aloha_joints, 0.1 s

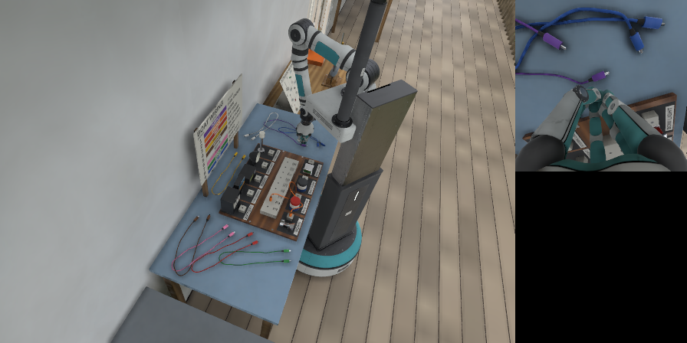R joints -21 71 130 10 -19 -135, 279 68 858, -1 -7 -100, -83 56 -3, 2, tips 0 -3 143, 7 7 149, -7 7 148, -14 -2 143, -7 -14 148. Torso joints 954. Base. Camera -788 1059 2196, 55 -35 -76, -49 -87 4
[-0.359, 1.235, 2.275, 0.178, -0.336, -2.359, 0.01, 0.000, -0.003, 0.143, 0.007, 0.007, 0.149, -0.007, 0.007, 0.148, -0.014, -0.002, 0.143, -0.007, -0.014, 0.148, 0.954, 0.000, 0.000, 0.000]

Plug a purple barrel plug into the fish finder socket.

[-0.357, 1.215, 2.291, 0.181, -0.332, -2.363, 0.00, 0.000, -0.006, 0.144, -0.001, 0.004, 0.146, 0.002, 0.000, 0.147, -0.009, 0.004, 0.144, 0.000, -0.001, 0.143, 0.954, 0.000, 0.000, 0.000]
